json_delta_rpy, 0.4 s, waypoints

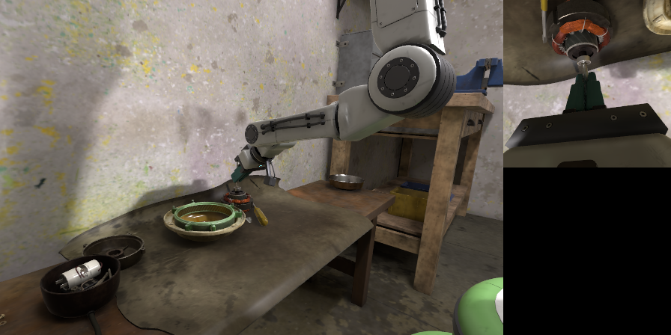R 704 -71 567, 75 -8 -65, 10 99 0, 7. Camera 115 520 766, 66 -73 -20, -74 -67 3

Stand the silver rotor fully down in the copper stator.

{"arm": {"position": {"x": 0.5, "y": 0.0, "z": -4.0}, "rotation": {"roll": 0.0, "pitch": -0.1, "yaw": 0.0}, "grip": 0.34}}
